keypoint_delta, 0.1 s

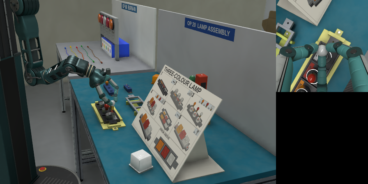R -117 505 1235, 50 82 -28, -85 40 -34, 18, tips 0 -17 151, 15 9 152, -15 9 152. Base. Camera 608, 0 35 94, 100 -1 0

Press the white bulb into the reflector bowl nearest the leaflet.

R494500489485514525509506545t500512494i485489491m515490491 B500500500
